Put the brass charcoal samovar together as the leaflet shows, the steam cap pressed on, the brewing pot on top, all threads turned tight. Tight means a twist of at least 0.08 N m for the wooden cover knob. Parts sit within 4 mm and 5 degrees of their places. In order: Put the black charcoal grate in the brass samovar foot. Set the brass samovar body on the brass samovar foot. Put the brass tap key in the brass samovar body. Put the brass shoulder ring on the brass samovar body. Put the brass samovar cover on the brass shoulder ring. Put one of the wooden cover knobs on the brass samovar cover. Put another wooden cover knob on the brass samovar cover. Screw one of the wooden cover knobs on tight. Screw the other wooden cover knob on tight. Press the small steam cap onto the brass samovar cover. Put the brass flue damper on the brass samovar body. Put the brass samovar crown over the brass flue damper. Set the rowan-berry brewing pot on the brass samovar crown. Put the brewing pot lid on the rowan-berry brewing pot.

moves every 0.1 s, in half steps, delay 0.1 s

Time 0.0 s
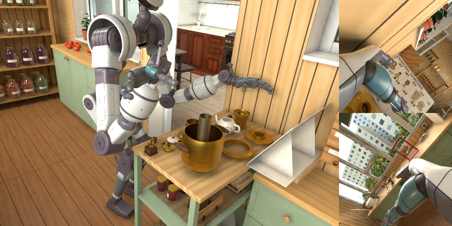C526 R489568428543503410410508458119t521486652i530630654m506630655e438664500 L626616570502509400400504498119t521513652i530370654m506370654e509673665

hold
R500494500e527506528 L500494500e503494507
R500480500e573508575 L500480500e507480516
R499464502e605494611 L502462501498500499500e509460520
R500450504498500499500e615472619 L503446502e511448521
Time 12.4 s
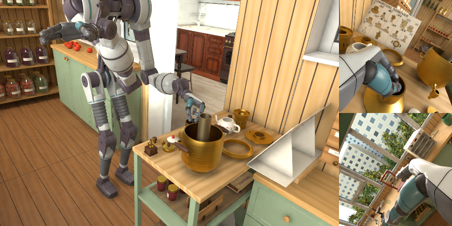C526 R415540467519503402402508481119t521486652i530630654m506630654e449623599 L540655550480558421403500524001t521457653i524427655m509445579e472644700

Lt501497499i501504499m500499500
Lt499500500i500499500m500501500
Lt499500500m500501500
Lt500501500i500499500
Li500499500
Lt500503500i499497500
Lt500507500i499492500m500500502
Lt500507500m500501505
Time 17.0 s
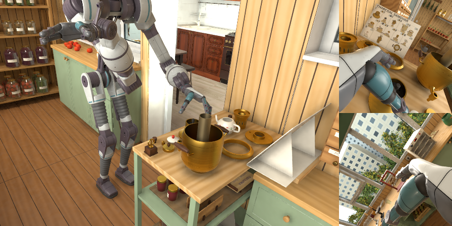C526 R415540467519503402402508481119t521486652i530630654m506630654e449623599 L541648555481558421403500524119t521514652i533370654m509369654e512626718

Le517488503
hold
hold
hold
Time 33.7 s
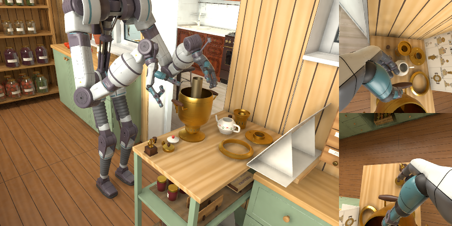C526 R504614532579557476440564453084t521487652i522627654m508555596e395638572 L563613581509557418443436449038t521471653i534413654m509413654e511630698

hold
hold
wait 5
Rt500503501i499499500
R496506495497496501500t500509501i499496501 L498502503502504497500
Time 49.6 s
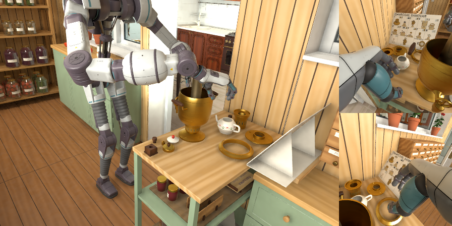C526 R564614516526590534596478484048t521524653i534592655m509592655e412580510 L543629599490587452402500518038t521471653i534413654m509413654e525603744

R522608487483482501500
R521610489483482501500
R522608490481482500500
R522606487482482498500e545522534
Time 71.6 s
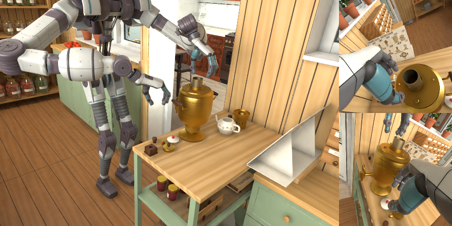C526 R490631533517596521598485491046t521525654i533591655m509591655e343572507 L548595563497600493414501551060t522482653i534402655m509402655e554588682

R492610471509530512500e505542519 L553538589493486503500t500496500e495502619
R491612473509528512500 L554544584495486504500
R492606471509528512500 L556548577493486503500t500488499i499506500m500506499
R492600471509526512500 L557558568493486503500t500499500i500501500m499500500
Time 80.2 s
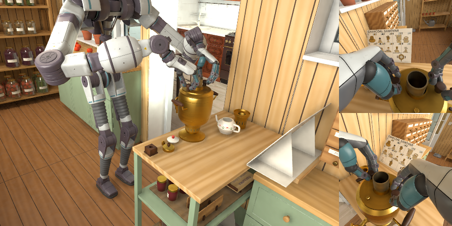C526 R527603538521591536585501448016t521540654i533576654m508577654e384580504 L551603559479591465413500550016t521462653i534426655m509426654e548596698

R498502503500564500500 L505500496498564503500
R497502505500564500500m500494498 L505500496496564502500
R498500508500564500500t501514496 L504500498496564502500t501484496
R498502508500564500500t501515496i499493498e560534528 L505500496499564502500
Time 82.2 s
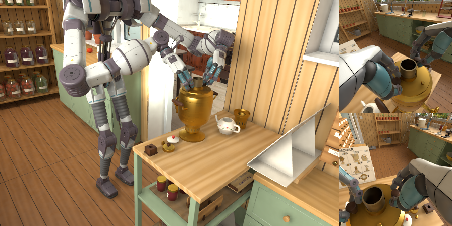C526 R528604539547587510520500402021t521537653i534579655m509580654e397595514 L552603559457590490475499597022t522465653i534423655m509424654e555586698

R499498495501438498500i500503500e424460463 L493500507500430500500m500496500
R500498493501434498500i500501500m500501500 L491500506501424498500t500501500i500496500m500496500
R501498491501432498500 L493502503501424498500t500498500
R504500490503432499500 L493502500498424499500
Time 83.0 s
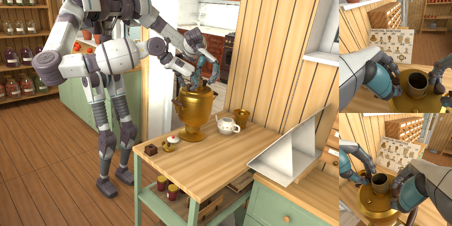C526 R527604539519587545591501459028t521534654i534582655m509582654e382578503 L551603559488589457403498524028t522466653i534418655m509418654e546600694

R506496494504452498500 L492500498502444497500
R504498498503472499500e516488496 L495500497503466499500
hold
hold
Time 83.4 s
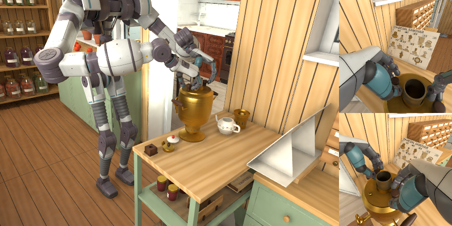C526 R528603538509587549598501480028t521534654i534582655m509582654e385575502 L551603559500590456400499498028t522466653i534418655m509418654e543604684

hold
L500500500501500498500
hold
R501500498500498500500t500505500i500497500m500498501 L500502500t500497500i500504500m500502500
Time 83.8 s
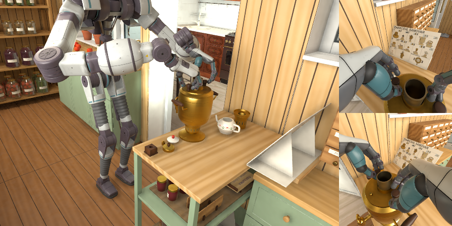C526 R528603538509587549598501480028t521534654i534582655m509582654e385575502 L551603559501590457400500498028t522466653i534418655m509418654e543604684

R503500499500494500500t500506500i500495500m500496501 L499502502500496500500t500495500i500506500m500504500
R503500499500492500500t500506500i500495500m500496500 L499502502501494498500i500506500
R502500501500494500500i500496500m500494500 L498500499503494499500t500496500m501504500
R500500500500506500500t501511497i499496499m500495498 L500500500502504501500t499500500m500499500
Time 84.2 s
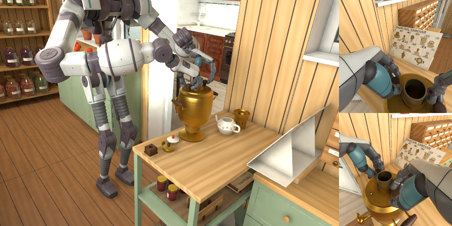C526 R528603538507587550599501484019t521538654i534577655m509579655e386575502 L550603559503590457400500495020t522462653i534423655m509421654e542604682

R497502501500524500500t503522492i498491496m500491495 L503500499500524500500t501488496i499506498m500505498e514484534
R495502501500542500500t503524491m500491495 L504500500500542500500t502476491i498512495m499511495
R494502506500554500500t502520493i499491497 L505500503500554500500t503471489i497514494m499513494
R494500506500560500500t502522493i498488497m499488496 L508500502499560502500t503473490i498513495m499513495
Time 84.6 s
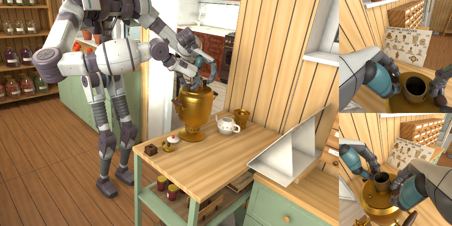C526 R528603538519587546591501459016t521541653i534577654m509578654e381576502 L550603559492591459402500520015t522459652i534425654m509422653e546600691

R494500506500562500500t503526491i498486496m499486495 L509498501499562502500t503471489i498515495m499514494e526458569
R494502506500562500500 L509498501499562502500i498515495e526456561
R497502505499562502500t503525491i498488496m499488495 L508498498499562502500e523458547
R497500505499564502500t502522493i498489497m500489496 L508500498498562503500t502473490i497513496m500513495
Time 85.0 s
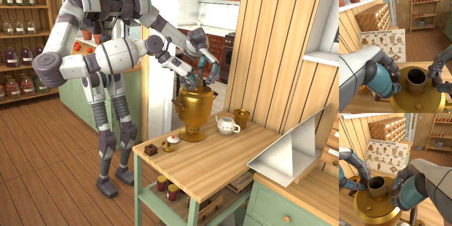C526 R527603539538586533565501424015t521541653i534576654m509577654e382583506 L551603559474591467420499560014t522459652i534426654m508423653e551592702

R496500507499564502500t502520493i498490497m500490496 L508500498498562503500t502475491i497512496m500512496
R498502508499562502500t502518494i498491497m500491497e568540530 L508500498498562503500t502476492i497511496
R500502507499562502500t502517495i498492497m499492497e579536532 L508500495499562502500t501478492i498510496m500511496
R500502507498560503500t501516495 L508500495499558502500t501480493m500510496
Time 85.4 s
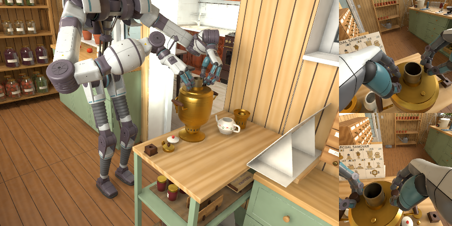C526 R527603539549586514525501403016t521541653i534576654m509577654e395592512 L551603559462590482454499589015t522459652i534426654m508423654e555585703

R500502507498552503500i499493498m500493498 L506500494499550502500t501481494i498509497m500509497
R500502504498536503500t501515496 L504500498499536502500t501482494
R499502502499518502500t501516495 Li498508497
Rt501515496m500493497
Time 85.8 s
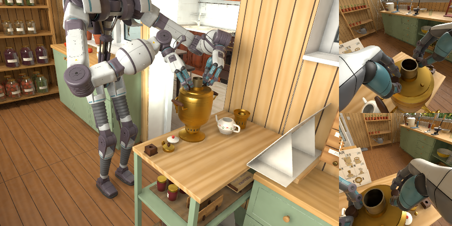C526 R527603540550587500498501400016t521540653i534576654m509577655e406597518 L552603559458590491479499598015t522459652i534426654m508422654e556584698

hold
R500502500499500502500t501514496i498494498m500494497
Lt501481494i498510497m500510496
R501500498t500507498i499497499m500497499 L503498499500502500500t500490497i499505498m500505498
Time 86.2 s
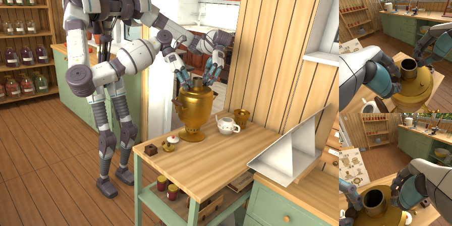C526 R527603540549587499497500400016t521540653i534576654m509578654e406597518 L552603559457590491478499598015t522459652i534426654m508422654e556584698

R500500500500504500500t500499500i501500500m500499500 L501498498500506500500t500499500i500499500m500501500
R500500500500506500500m500501500 L501498498500506500500t500501500m500499500
R500500500500506500500i500501500 L500498500502506501500
R500500500500494500500t500499500m500501500e492490490 L499498502500494500500t500500499i500499500m500499500
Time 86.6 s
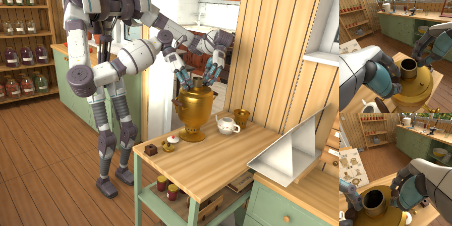C526 R527603539549587498494500400019t521538653i535577655m509579654e408597519 L552603559457590493482499598019t522462653i534424654m508421654e556584697

R499500497500472500500i500502500m500501500e460478473 L498498503500472500500t500501500m500499500
R498498492500450500500t500495500i500505500m500505500 L497500505500452500500t500503500i500497500m500496500
R498500492500434500500t500495500m500505500 L494500506500438500500t500503500i500497500
R498500492500426500500i499503500m500503500 L492502505500430500500t500502500m500498500
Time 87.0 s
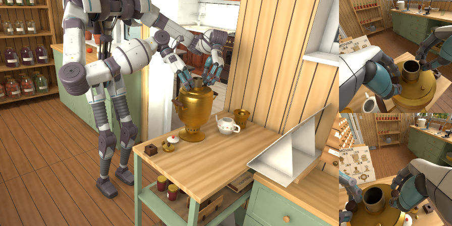C526 R528604539547588512525500403028t521534653i535582655m509583654e396592512 L552603559461590481454498589025t522464653i534421654m508418654e555585703

R500500493501424498500t500499500m500499500e415450460 L492502505498428499500m500501500
R502498492503424499500 L493502503499428497500t500501500i500498500
R504498490504426498500m500499500 L495502501501428498500
R505496491504426498500 L493500500501428498500
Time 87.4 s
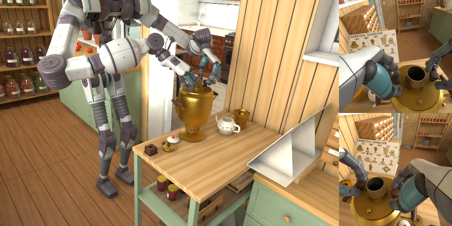C526 R527604539533588535571501429029t521533653i534583655m509582654e382581505 L551603559476590464416499554027t522465653i534419654m508418654e551591702

R505498491504428498500 L493502500501430498500
R505496491502432497500 L493500500501434498500
R507498493502440497500 L494502499501442498500e478530428
R507498497504454498500 L494502499501456498500
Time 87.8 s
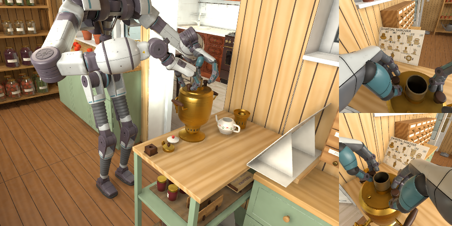C526 R527604538514587547596501470029t521533653i534583655m509582654e383574501 L551603559495590456401499511027t522465653i534418654m508418654e546600690

R503498499503476499500 L498500499502476497500t499500500m501499500
hold
L499500502503500499500
Lt500501500
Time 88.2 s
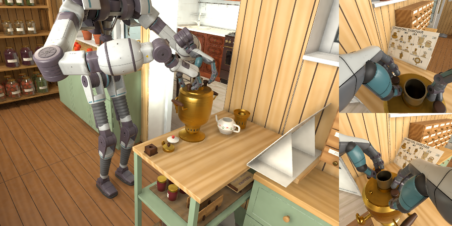C526 R528603538509587549598501481029t521533653i534583655m509582654e385573501 L551603559500590457400500500027t521466653i534418654m509418654e545601685

L500502500
hold
hold
L501502498
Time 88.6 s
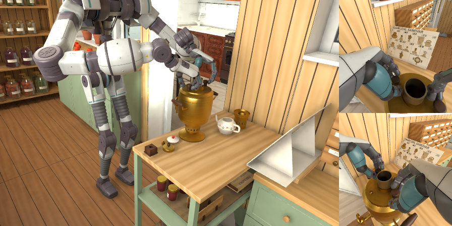C526 R528603538509586550598501481029t521533653i534583655m509582654e385573501 L551603559500590457400500500028t521466653i534418654m509418654e545601685

hold
hold
hold
R504500500500498500500t500504500i500497500m500497500 L502498501499496502500t500498500i500503500m500502500
R506498501500496500500t500506500i500495500m500495500 L504498500499494502500t500496500i500504500m500504500
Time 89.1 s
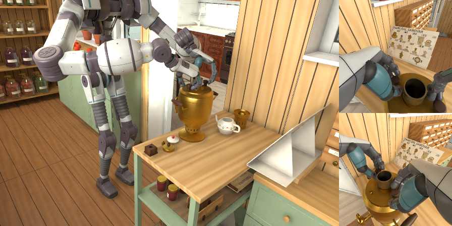C526 R528603538509586550598501481028t521534653i534582655m509582654e385573501 L551603559500590457400500499028t521466653i534419654m509418654e545601685

R504498500500494500500i500495500m500495500 L503498499500494500500i500504500
R502500501500498500500t500505500i500495500m500495500 L500500500500498500500i500504500m500504500
R497502501500514500500t501512497i499495499m499495498 L500500500500514500500t500497500m500504500
R495502501500534500500t502524491i498490496m499490495 L504500500500534500500m500499500
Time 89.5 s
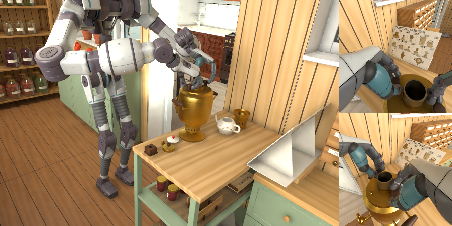C526 R528603538509586549598501480018t521538654i534576655m509577655e385573501 L551603559499590457400500501020t522463653i534423655m509422654e545601685

R493502503500550500500t503528489i498490495m499489494 L503500502500552500500t500501500i499500500m499500500e525470567
R495502504500558500500t502522492i499491497m500490496 L505500503499560502500t501488497i499506498m499505498
R497500505498560499500t502524492i499488497m499487495 L506500501499564502500t502476492i498512496m499513495
R496500507498562499500t503529490i498486496m499484494e505528515 L508498498497564501500t503467487i497517494m499516493
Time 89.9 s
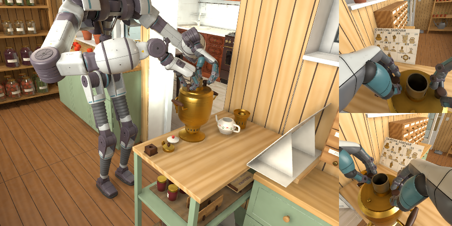C526 R528603538527587542583501444016t521541653i534576654m509578654e380577503 L551603559482591461408499540016t522460652i534425654m508423654e550595698

R496502507500562500500t503528489e519532519 L508498498497564501500t503470488
R496502507499562502500t503526491i498488496m500486495e536538522 L505498499499564502500t503471489
R497502505499562502500t503523492i498489496m500487495e550542526 L505500499498564503500t503472490m500513495
R499502506499562502500t502521493i498490497m500488495 L507500497498564503500t502474491i498515495
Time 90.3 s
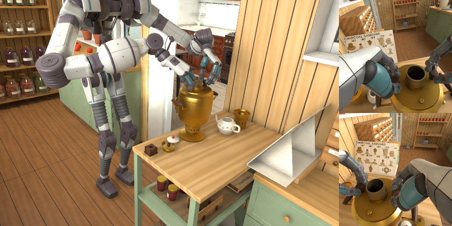C526 R527603539543587526550501414015t521541653i534576654m509578654e386585507 L551603559467590473435499576015t522460652i533425654m508424654e554586705

R500502507499562502500t502519494i498491497m499490496 L508498495499564502500t502476492i498514496m500511496
R500502507499562502500t502518494i498492497e584536535 L506498494499564502500t501479493i498512496m500510496
R500502507499556502500t502517495i499493498 L505500496499558502500t501481493i498511496m500509496
R500502507498546503500t502516495m500491497 L502500497499548502500t501483495i498509497m500508497
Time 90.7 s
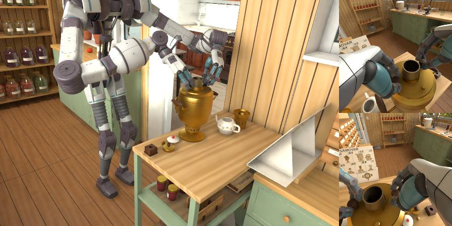C526 R528603539550586506510501400016t521540653i534576654m509577654e401593514 L552603559458590490475499597015t522460652i534425655m509424654e557582699

R500502504498528503500 L501498498499528502500t500485495m500507497
hold
hold
R500500500501502503500t501512497i499495499m500493498 L498498499500504500500t500488497i499507498m500506498
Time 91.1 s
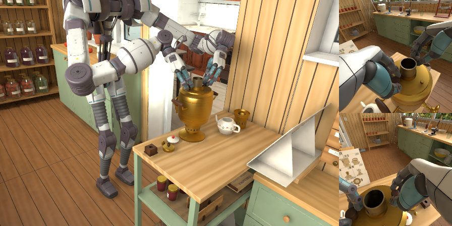C526 R528603540549587499497500400016t522540653i534576654m509578654e407594517 L552603559456590495487499599016t522460652i534425655m509424654e557582696

R500500500502504501500t500504499i499498499m500498499 L500498500500506500500t500496499i500502499m500502499
R502500501500506500500t500499500i500500499m500500499 L501498498500506500500t500501500i500499500m500499500
R500500500500502500500i500501500m500501500 L500498500500502500500
R501500498500482500500i500501500e474486484 L499498502499482502500t500501500i500499500m500499500
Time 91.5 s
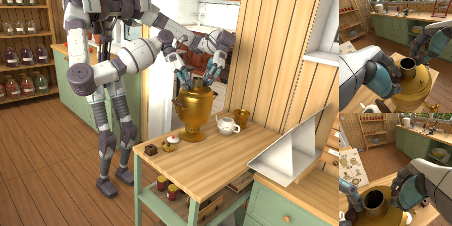C526 R528603540549587498495500400019t522538653i534577654m509579654e408595517 L552603559456590496490499599020t522463653i534423655m509422654e558582695

R499500495500460500500t500499500i500501500m500501500 L498500503500458500500i500499500m500499500
R497498493500442500500t500497500i500503500m500503500 L494500506500438500500t500502500i500497500m500497500
R498500492500432500500t500496500i500504500m500504500e408458455 L493502507500428500500t500503500i500497500m500497500
R501500491501426498500 L493502507500424500500
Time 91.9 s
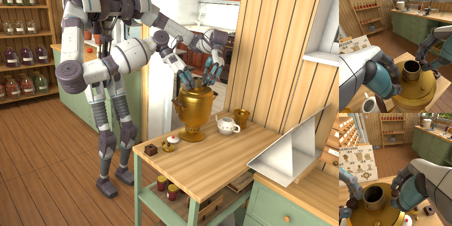C526 R528604539546588515531500405025t522536653i534580654m509582655e394589510 L552603559460590480452499588024t521464653i534421655m509419654e556583704

R502500492503424499500i500502500m500501500 L494502506501422498500t500501500
R502500492503424499500 L493504503501422498500
R504496490504426498500m500499500e453446469 L493500500499424497500
R504498490504428498500 L493500500501424498500i500498500
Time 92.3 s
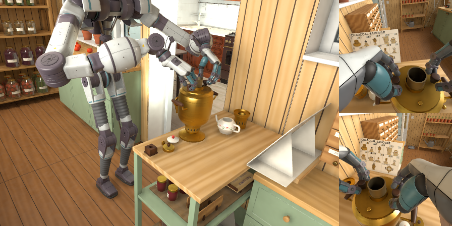C526 R528604539531588537575502434028t522534653i534582654m509583655e382578503 L551603559477590462413499550026t521466653i534420655m509419654e552590703

R505498491504430498500 L491500499501426498500m500499500
R507496493502436497500 L491502499501432498500
R506496494502444497500 L494502499503442499500t500501500e480530422
R504498498504464498500 L496500500504464498500
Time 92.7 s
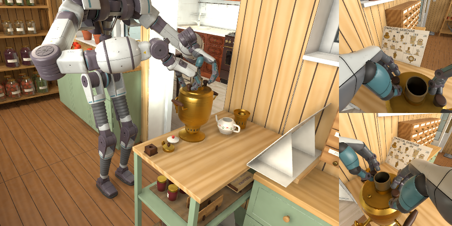C526 R528603538512587548597501474028t522534653i534582654m509582655e384571500 L551603559497590456400498504028t521466653i534418655m509418654e547599688

R503498499503486499500i499500500
L499504502503496499500
hold
L500500500
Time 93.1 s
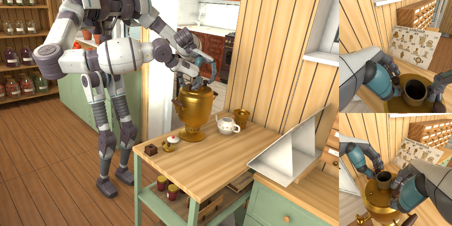C526 R528603538509587549598501480028t522534653i533582654m509582655e385571500 L551603559500590456400499497028t521466653i534418655m509418654e546599685

hold
hold
R501500498500498500500t500503500i500498500m500496500 L500500500500498500500t500498500i500504500m500503500
R503500499500494500500t500505500i500496500m500494500 L503500499500494500500t500496500i500506500m500505500
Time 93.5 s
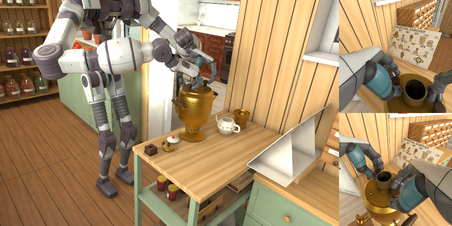C526 R528603538509586549598501481027t522534653i533582654m509582655e385571500 L551603559501590457400499497028t521466653i534418655m509418654e546599685

R503500499500494500500 L503500499500494500500
Rt499504500i500496500m500499500 L501500498500498500500t500497500i500504500m500505500
R499500502500512500500t500505499i500498500m500497499 L500500500500514500500t500497500m500499500
R496500502500530500500t501518495i499493498m499490496 L502500501500532500500t501490498i499506498m500505498
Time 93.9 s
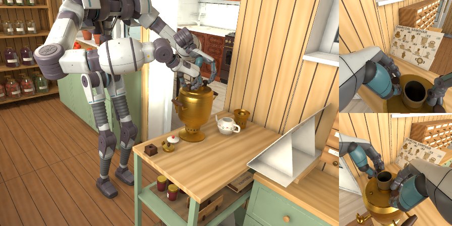C526 R528603538509586550598501480020t521537654i533577655m509578655e385571500 L551603559500590457400499498020t521463653i534424655m509422655e546599685

R495502504500544500500t503528490i498488496m499485494 L503500502500548500500t502480493i498511496m499510495
R494502506500550500500t503529489i498488495m499485493 L506500501500556500500t503471489i497515494m499516493e523464573
R494502506500554500500t503527490i498488496m499485494 L506500501497560501500t502474490i497513495m499514494
R495500504498554499500t503525491m499486494 L507500500497560501500t502474491i498514496
